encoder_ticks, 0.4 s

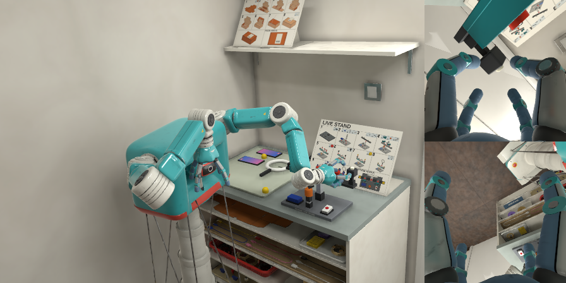R joints 89 63 -38 128 124 -111 4, 285 -209 358, 0 0 -100, 0 100 0, 126, tips 0 -73 123, 72 0 123, 0 72 123, -72 0 123. L joints 103 26 -123 80 -120 104 -129, 587 293 207, 43 88 -21, -90 44 -2, 54, tips 0 33 123, 34 0 123, 0 -34 123, -34 0 123. Torso joints 472. Base. Camera 1040 -1264 961, -53 78 -34, 84 53 -11
3056,2763,1613,3504,3456,781,2090,126,0,-73,123,72,0,123,0,72,123,-72,0,123,3219,2338,651,2954,683,3227,576,54,0,33,123,34,0,123,0,-34,123,-34,0,123,472,0,0,2048

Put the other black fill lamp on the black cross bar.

3057,2763,1614,3503,3457,780,2090,126,0,-73,123,72,0,123,0,72,123,-72,0,123,3252,2422,705,3012,777,3237,774,42,0,27,122,26,0,122,0,-26,122,-26,0,122,471,0,0,2048
